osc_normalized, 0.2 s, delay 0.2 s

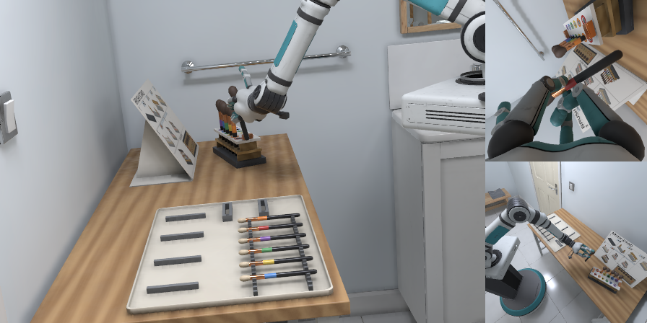R 749 159 200, 88 -40 -26, 38 92 -12, 17, tips 0 -9 148, -20 7 93, 11 18 150, -10 18 150, -110 -36 130. Base. Camera -679 1520 571, 70 -66 -26, -70 -71 -10

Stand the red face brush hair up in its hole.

[0.162, -0.121, -0.024, 0.003, -0.112, -0.009, 0.98, 0.000, 0.000, 0.000, 0.000, 0.000, 0.000, 0.000, 0.000, 0.000, 0.000, 0.000, 0.000, 0.000, 0.000, 0.000, 0.000, 0.000, 0.000]
